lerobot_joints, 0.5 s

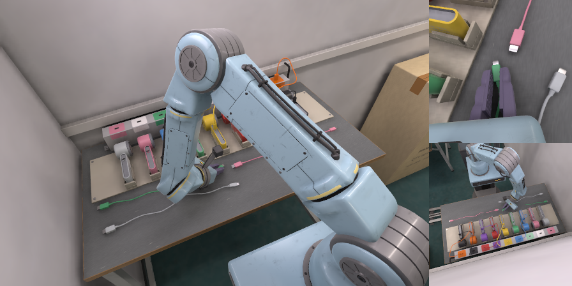R joints -21 57 23 121 -110 89 -28, 459 125 15, 38 -72 -58, -89 -46 0, 11. Torso joints 526. Base. Camera 18 260 640, 65 -19 -73, -36 -93 -8
{"j1.pos": -20.7, "j2.pos": 57.3, "j3.pos": 23.1, "j4.pos": 120.5, "j5.pos": -109.7, "j6.pos": 88.6, "j7.pos": -28.5, "grip.pos": 15, "t1.pos": 526.4, "forward.pos": 0.0, "left.pos": 0.0, "turn_left.pos": 0.0}

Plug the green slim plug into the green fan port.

{"j1.pos": -10.0, "j2.pos": 46.9, "j3.pos": 31.4, "j4.pos": 128.0, "j5.pos": -101.7, "j6.pos": 83.6, "j7.pos": -23.9, "grip.pos": 0, "t1.pos": 526.6, "forward.pos": 0.0, "left.pos": -0.1, "turn_left.pos": 0.0}
